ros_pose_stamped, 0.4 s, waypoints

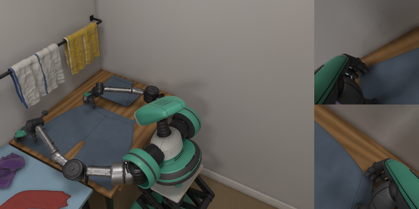R 745 -19 856, 1 -2 -100, 100 2 1, 60, tips 15 9 124, 21 84 125, 4 84 125, -12 85 122, -28 87 109. L 762 408 865, 2 1 -100, -92 -39 -2, 60, tips 15 -10 124, 21 -84 126, 4 -84 125, -12 -85 122, -28 -87 109. Base. Camera -243 670 1952, 40 -62 -67, -79 -60 9
right_pose: {position: {x: 0.7449, y: -0.0187, z: 0.8564}, orientation: {x: 0.699, y: 0.715, z: -0.005, w: 0.008}}
right_gripper: {position: 0.0602}
right_thumb: {thumb_x: 0.0146, thumb_y: 0.0092, thumb_z: 0.1241}
right_index: {index_x: 0.0208, index_y: 0.0844, index_z: 0.1253}
right_middle: {middle_x: 0.0040, middle_y: 0.0843, middle_z: 0.1250}
right_ring: {ring_x: -0.0124, ring_y: 0.0851, ring_z: 0.1217}
right_little: {little_x: -0.0276, little_y: 0.0868, little_z: 0.1092}
left_pose: {position: {x: 0.7623, y: 0.4085, z: 0.8645}, orientation: {x: -0.833, y: 0.553, z: -0.006, w: 0.009}}
left_gripper: {position: 0.0598}
left_thumb: {thumb_x: 0.0151, thumb_y: -0.0095, thumb_z: 0.1245}
left_index: {index_x: 0.0209, index_y: -0.0843, index_z: 0.1257}
left_middle: {middle_x: 0.0041, middle_y: -0.0844, middle_z: 0.1253}
left_ring: {ring_x: -0.0124, ring_y: -0.0853, ring_z: 0.1216}
left_little: {little_x: -0.0278, little_y: -0.0866, little_z: 0.1091}
base: {forward: 0.0000, left: 0.0000, turn_left: 0.000}

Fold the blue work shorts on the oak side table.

right_pose: {position: {x: 0.7452, y: -0.0187, z: 0.8528}, orientation: {x: 0.699, y: 0.715, z: -0.006, w: 0.007}}
right_thumb: {thumb_x: 0.0157, thumb_y: 0.0091, thumb_z: 0.1251}
right_index: {index_x: 0.0208, index_y: 0.0843, index_z: 0.1246}
right_middle: {middle_x: 0.0041, middle_y: 0.0850, middle_z: 0.1252}
right_ring: {ring_x: -0.0124, ring_y: 0.0849, ring_z: 0.1217}
right_little: {little_x: -0.0280, little_y: 0.0868, little_z: 0.1089}
left_pose: {position: {x: 0.7625, y: 0.4086, z: 0.8581}, orientation: {x: -0.833, y: 0.553, z: -0.006, w: 0.009}}
left_gripper: {position: 0.0603}
left_thumb: {thumb_x: 0.0153, thumb_y: -0.0088, thumb_z: 0.1243}
left_index: {index_x: 0.0209, index_y: -0.0845, index_z: 0.1257}
left_middle: {middle_x: 0.0041, middle_y: -0.0852, middle_z: 0.1254}
left_ring: {ring_x: -0.0124, ring_y: -0.0844, ring_z: 0.1216}
base: {forward: -0.0001, left: 0.0001, turn_left: 0.000}
